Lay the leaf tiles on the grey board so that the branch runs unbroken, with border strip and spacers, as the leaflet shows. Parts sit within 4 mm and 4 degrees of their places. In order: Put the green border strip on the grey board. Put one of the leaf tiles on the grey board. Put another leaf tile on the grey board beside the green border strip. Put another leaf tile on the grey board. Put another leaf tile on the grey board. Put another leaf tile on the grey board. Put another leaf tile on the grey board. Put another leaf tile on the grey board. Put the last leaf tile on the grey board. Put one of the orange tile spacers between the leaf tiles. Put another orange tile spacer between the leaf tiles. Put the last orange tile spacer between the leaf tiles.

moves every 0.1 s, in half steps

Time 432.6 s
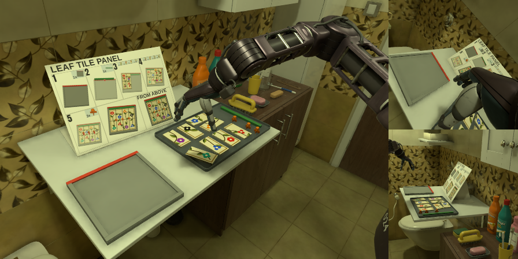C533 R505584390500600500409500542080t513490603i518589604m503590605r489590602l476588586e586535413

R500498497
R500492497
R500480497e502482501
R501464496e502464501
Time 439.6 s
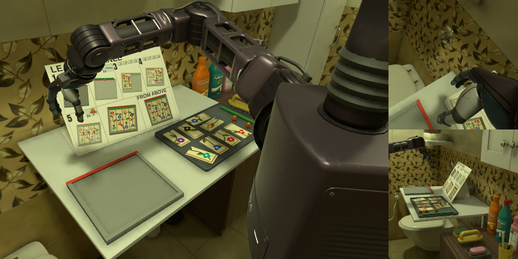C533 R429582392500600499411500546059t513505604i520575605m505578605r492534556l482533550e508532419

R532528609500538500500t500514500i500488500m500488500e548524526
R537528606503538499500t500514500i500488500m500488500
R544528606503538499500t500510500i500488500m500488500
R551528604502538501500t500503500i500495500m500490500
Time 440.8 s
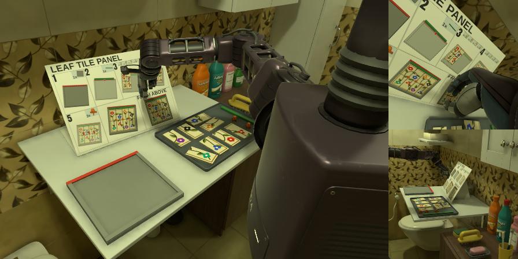C533 R466600456500600499473500596017t513525604i520555605m505556605r492534555l482533550e541549428

R593528572501536498500t500497501i500501500
R594528566503536499500
R597526563503538499500
R603526558500536500500e548500494
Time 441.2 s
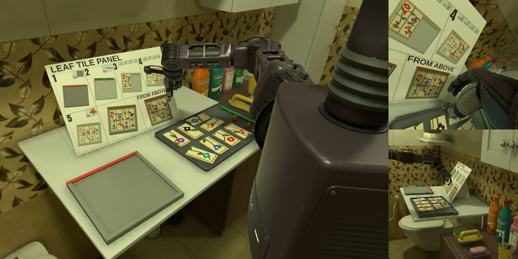C533 R486606471500600500500500600021t513522605i520556605m505556605r492534555l482533551e551553427

R605526553500536500500e544494493
R609526547501536498500e540494492
R608526543503536499500e538490491
R612526538502536501500
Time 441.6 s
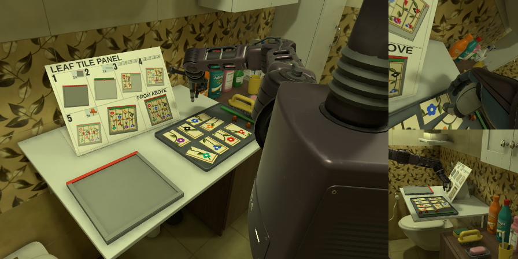C533 R509612482500600500526500597021t513522605i520556605m505556605r492534555l482533551e561551425

R614526532500536500500
R615526527500536500500
R615526520501534498500
R613526513501534498500
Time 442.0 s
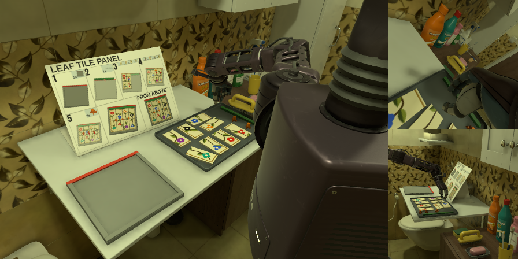C533 R531617488499600500547500588021t513522605i520556605m505556605r492534555l482533551e569551423

R611526508501532498500e529510488
R597526504500528500500e525512489
R578526500500524500500e518510489
R549520499500516500500e505510497
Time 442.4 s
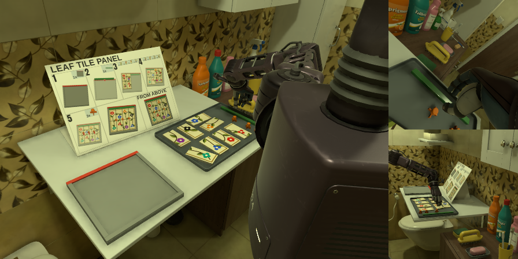C533 R555624490499600500567501574021t513522605i520556605m505556605r492534555l482533551e575552420

R526514498501508498500
R508506496
hold
hold
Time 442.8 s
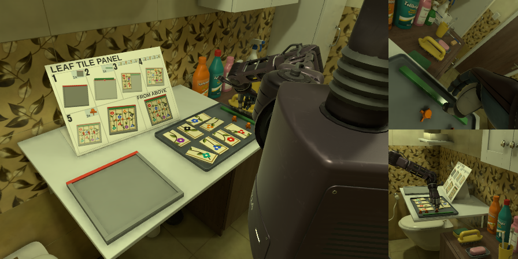C533 R558626490500600500569500572021t513522605i520556605m505556605r492534555l482533551e575553420

hold
hold
hold
R495498496
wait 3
R503500499500502500500
